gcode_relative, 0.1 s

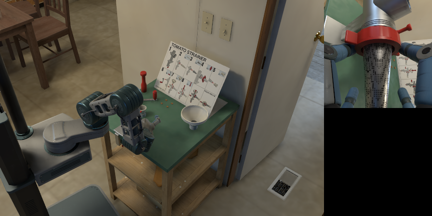R 453 -63 887, 46 78 -42, 89 -38 26, 118, tips 0 -63 157, 63 0 159, 0 74 157, -74 0 158. Base. Camera -181 -1088 2031, 45 61 -66, 81 -59 0

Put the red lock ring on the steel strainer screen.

G91 G1 X-0.4 Y2.3 Z0.1 A0.0 B0.0 C0.0 S102.9
